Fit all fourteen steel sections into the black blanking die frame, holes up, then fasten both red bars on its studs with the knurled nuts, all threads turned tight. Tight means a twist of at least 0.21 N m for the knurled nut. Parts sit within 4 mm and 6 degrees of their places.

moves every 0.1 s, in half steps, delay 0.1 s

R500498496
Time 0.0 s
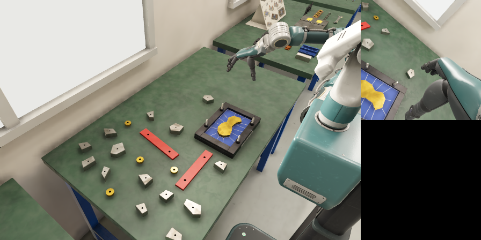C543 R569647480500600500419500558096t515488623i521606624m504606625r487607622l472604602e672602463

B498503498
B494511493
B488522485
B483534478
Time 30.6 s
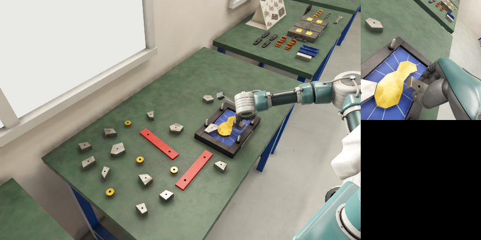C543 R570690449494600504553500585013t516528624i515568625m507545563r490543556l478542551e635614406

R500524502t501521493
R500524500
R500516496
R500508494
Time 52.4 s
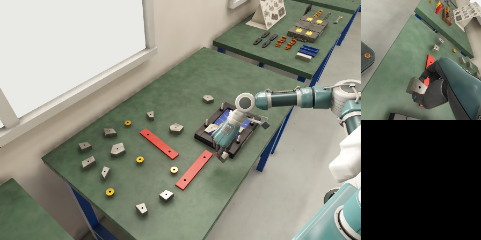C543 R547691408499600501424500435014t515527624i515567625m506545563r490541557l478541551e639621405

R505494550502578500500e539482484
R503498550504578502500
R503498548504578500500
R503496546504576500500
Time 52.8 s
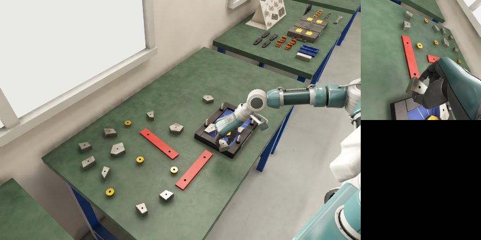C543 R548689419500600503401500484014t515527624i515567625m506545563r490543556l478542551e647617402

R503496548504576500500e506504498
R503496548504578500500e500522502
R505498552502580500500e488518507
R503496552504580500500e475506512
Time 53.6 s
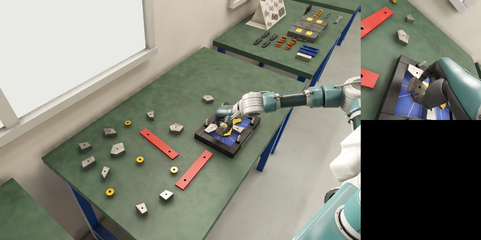C543 R550689441504600503441500581014t515527624i515567625m506545563r490543556l478542551e641617404

R503496550502580496500e427498519
R505498550502580496500e421502517
R505498550502580496500e421502513
R505498550502580498500e413506512
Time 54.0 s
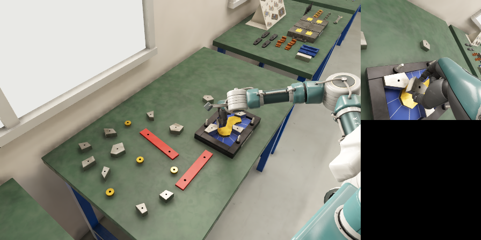C543 R551689452506600500494500600014t515527624i515567625m506545563r490543556l478542551e628617408

R503498548502576496500
R503498544500572496500
R504502536500560498500
R504504524500542500500
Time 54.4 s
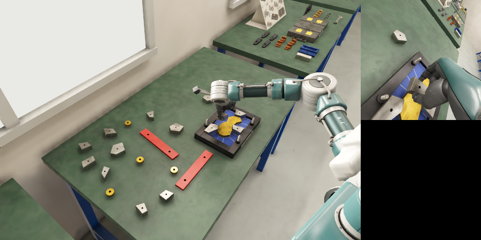C543 R552689462507600496547500588014t515527624i515567625m506545563r490543556l478542551e611618409

R503504512500524500500
hold
hold
hold
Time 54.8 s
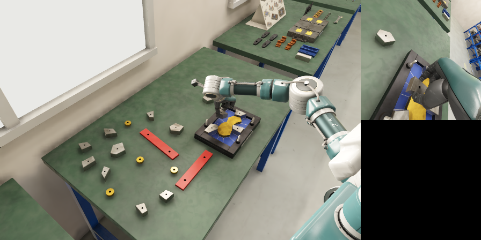C543 R552690467506600494565501576014t515527624i515567625m506545563r490543556l478542551e604621409

R502506498
R506516500502498498500
R506524500
R502522498
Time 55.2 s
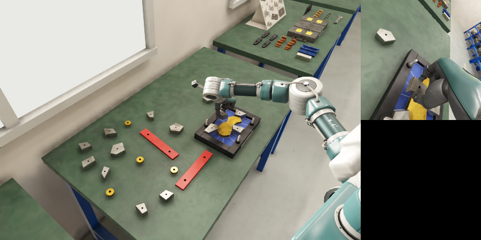C543 R553692467507600495564500577014t515527624i515567625m506545563r490543556l478542551e604622409

R500514496500500500500
R498508496
R496502498
R494498500
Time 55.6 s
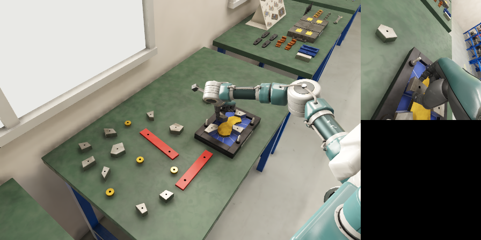C543 R553696467507600495564500577014t515527624i515567625m506545563r490543556l478542551e603624409

R496498500
R500502498
R502506496e494500500
R500508494
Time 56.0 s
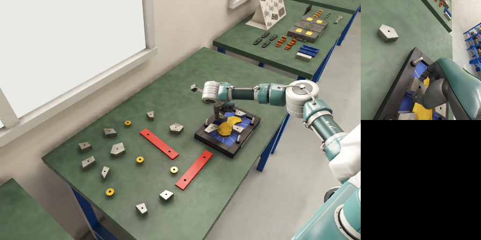C543 R552697467507600495564500577014t515527624i515567625m506545563r490543556l478542551e602625409

R498506494
R500508494t501516496i502484496
Rt501505499i501495499
R500500498t500499500i500501500
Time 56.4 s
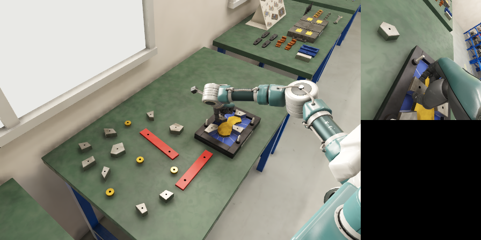C543 R553699467507600495564500577014t515527624i515568625m506545563r490543556l478542551e602625409

Rt500499500i500501500
Rt500499500i500501500
Rt500498500i500502500
R500498496t500494500i500505500m500500502r500499501l500499501
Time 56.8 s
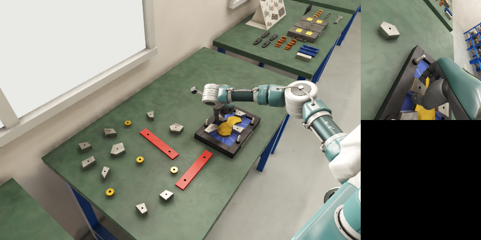C543 R552699467507600495564500577018t515524625i515570626m506545563r490543556l478542551e602625409

Rt500495500m500499506r500499502l500499504
Rt500497500i500502500r500498506l500499503
Rm500500506r500499504l501499506
Rm500500506l501499504
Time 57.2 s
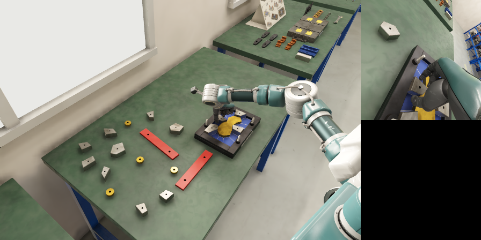C543 R552699467507600495564500577024t515520625i515574626m506544568r490541560l478540555e602625409

Rr500499503l501499504
hold
Rr500499503
Rm500500501r500500502
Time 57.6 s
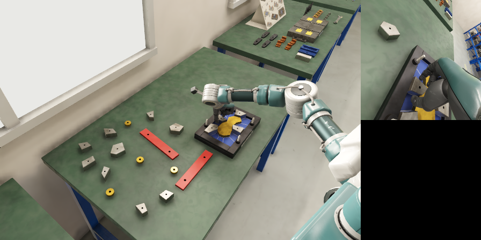C543 R552699467507600495564500577024t515519625i515574626m506544574r490540564l479539559e602625409

R500496498
R500488498r500501501
R498476496
R494456494500496500500
R488444493500488500500t500498500i500501500
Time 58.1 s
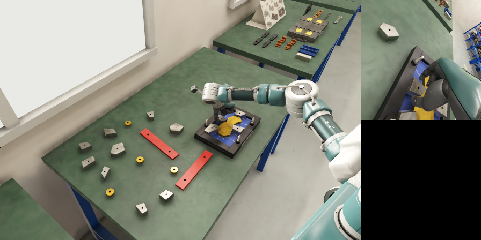C543 R552697467507600495564500577024t515519625i515574626m506543574r490540566l479539560e602624409

R469444490500474502500t500493500i500507500
R451454485502460502500t500487500i500512500
R433472482502444502500i500511500e498480498
R421490479500434504500e496486498
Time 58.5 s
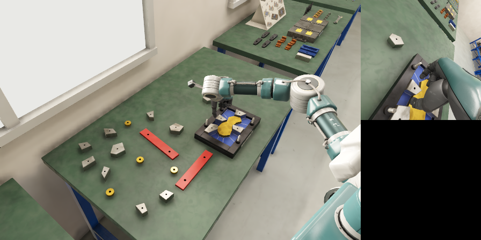C543 R546686465507600497550500587035t515513625i515581626m506544574r490540566l479539560e604619409

R414498477500430504500
R414500477500428504500
R416500475500428506500t500499500
R416502477500428506500
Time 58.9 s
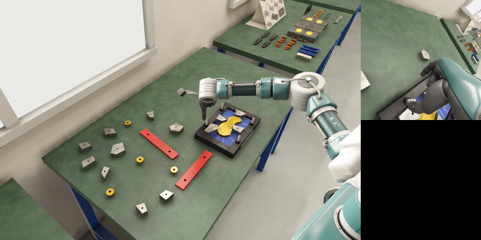C543 R529685461506600500503500600044t515506625i515587626m506544574r490540566l479539560e603617409

R416510477498428506500e484516499
R416520477498428506500e476520498
R423534479498434504500
R433542482498442504500
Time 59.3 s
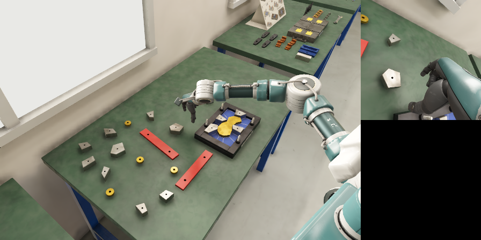C543 R512687457502600501453500588045t515505625i515587626m506544574r490540566l479539560e600620408

R451536487498458504500
R469526492498474504500
R486512493498488502500
hold
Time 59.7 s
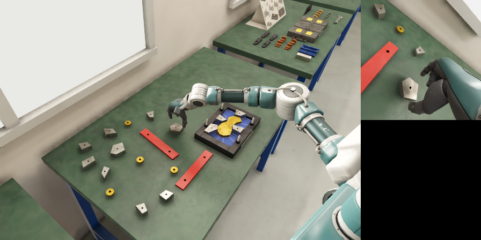C543 R501694455500600500428500569045t515505625i515587626m506544574r490540566l479539560e594627408

hold
hold
R502508498e496500496
R502518498502500502500
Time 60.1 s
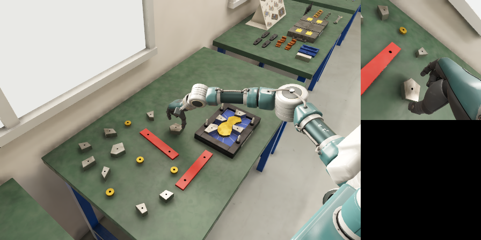C543 R501695455500600500427500568045t515505625i515587626m506544574r490540566l479539560e594628407

R502530496
R502540496
R500532498
R500524496
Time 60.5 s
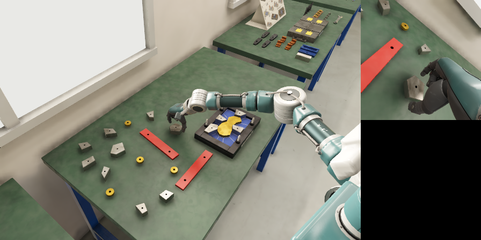C543 R501702455499600500427499568045t515505625i515587626m506544574r490540566l479539560e593630407

R500510496
hold
hold
R500500496t500501500i500499500
Rt500503500i500497500
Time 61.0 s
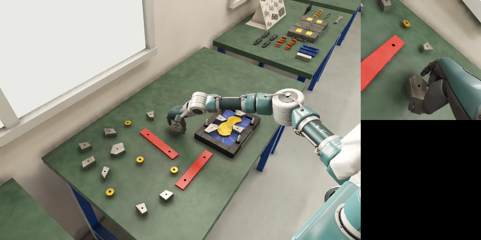C543 R501704455499600501427499568045t515505625i515587626m506544574r490540566l479539560e593632407

hold
Rt500503500i500497500
Rt500503500i500497500
Rt500503500i500497500
Rt500503500i500497500
Rt500503500i500496500
Rt500503500i500495500
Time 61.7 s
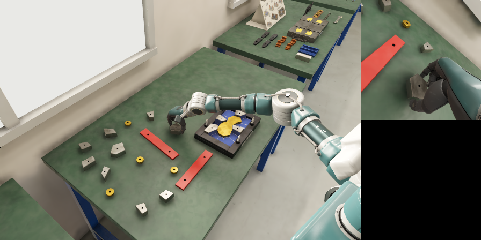C543 R501704455499600501427499568036t515511625i515581626m506544574r490540566l479539560e593632407

Rt500503500i500494500
Rt500503500i500500499
Rt500504500
Rt501504499i501493499
Rt502513498i502482498m500500497r500500498l500500498
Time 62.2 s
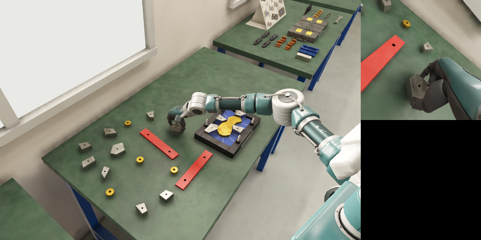C543 R501704455499600501427499568032t514515625i515580625m506544574r490540566l479539560e593632407

Rt502522496i503474495r500500497
Rt502525495i503474494m500500497r500500497l501500497
Rt502526495i503474494m500500497r500500497
Rm500500497r500500497l501501497
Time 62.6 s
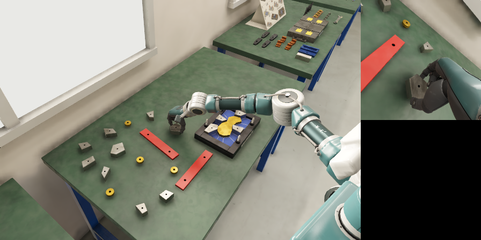C543 R501704455499600501427499568030t515515624i515576625m506544571r490540563l479539557e593632407

Rm500500497r500500497
Rm500500497r500500497l500500498
Rm500500497r500501497l500500498
R500496496
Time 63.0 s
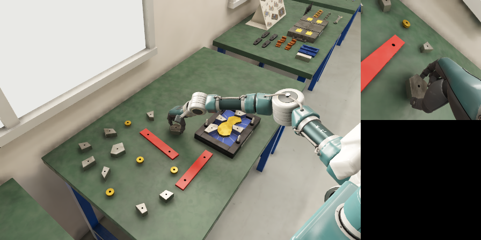C543 R501704455499600501427499568030t515515624i515576625m506544567r490540559l479540554e593632407

R502488496m500500497l500501498
R508474494500504500500r499501498
R521450491500518500500
R537430484500532502500t502526494m500501499r499501499l500501499e537448512
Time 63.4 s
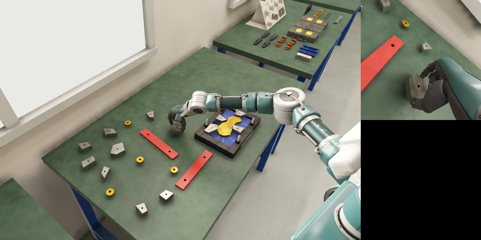C543 R502702455499600500428499570030t515515624i516576625m507544564r490542557l479541552e594631407

R557416476498548502500
R574418471498560502500
R582434469498568502500
R584456467498570502500
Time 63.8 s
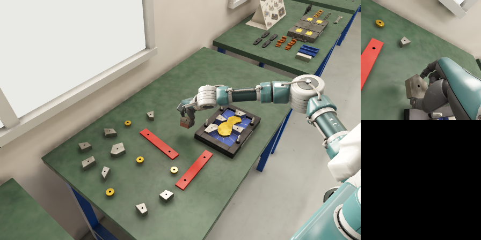C543 R514687450497600500458499591030t515515624i516576626m506545563r490542556l478541551e604620409

R582476467498572502500e532482500
R584488467498572502500e528490500
R586496467498572502500e526496500
R586496467498572502500e520496499
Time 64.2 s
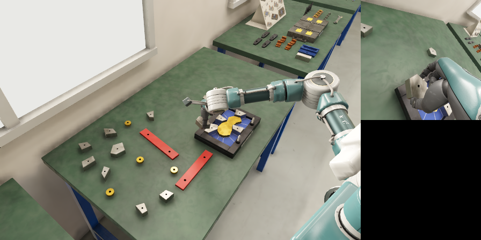C543 R532683444494600501507500600030t515515624i516576626m506545563r490542556l478541551e613616409

R584496467500572502500
R584496467500570502500
R578496467500566502500
R568498472500558500500
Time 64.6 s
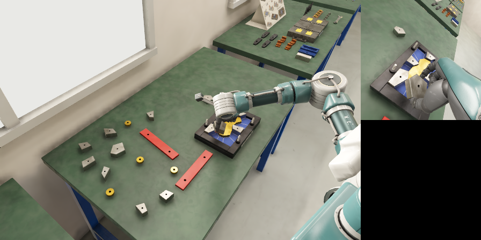C543 R549683438492600504554501584030t515515624i516576626m506545563r490542556l478541551e619616409

R549498479500542500500
R531498486500526500500
R513496491500514498500e500496500
R504496494
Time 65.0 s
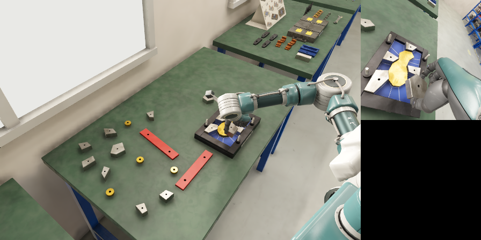C543 R558683434493600506574501567030t515515624i516576626m506545563r490542556l478541551e623617409

hold
hold
hold
hold
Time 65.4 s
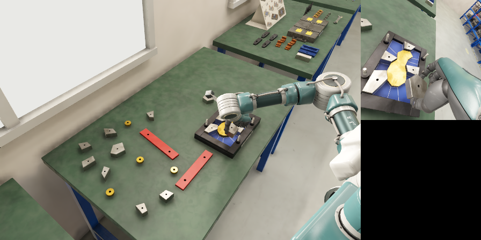C543 R558683434494600506575501566030t515515624i516576626m506545563r490542556l478541551e622617409

R500504500500500502500
R500514502
R502534502
R500546498
R500540496
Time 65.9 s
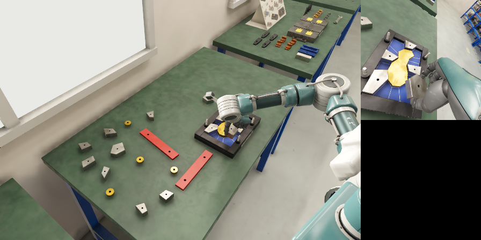C543 R559687435493600506575501566030t515515624i516576626m506545563r490542556l478541551e622619409

R498524496
R500514498
R502512496
R500508498
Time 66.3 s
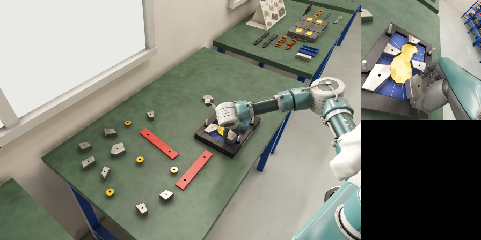C543 R558694435493600506575501566030t515515624i516576626m506545563r490542556l478541551e621622409

R500504496
R499500492
R501498488
R501498490t503525494r500501500e500498500
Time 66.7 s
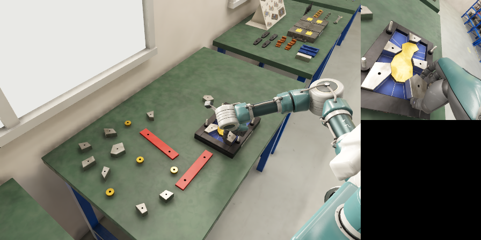C543 R559696435493600506575501566030t515515624i516576626m506545563r490542556l478541551e621623409

R500500494e500498500
R500504498e498502500
R500506500e498504500
R500504498e500500500
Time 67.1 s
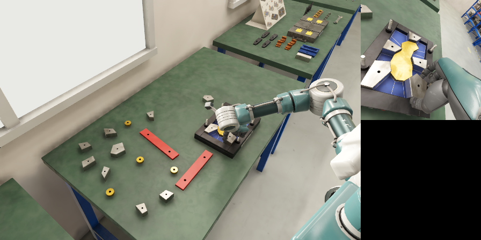C543 R559697434493600506575501566030t516516624i516577626m506545563r490543556l478541551e621623409

R500504498t501519497i501480496
Rt500507499i500493499
Rt500499500i500501500
Rt500499500i501501500
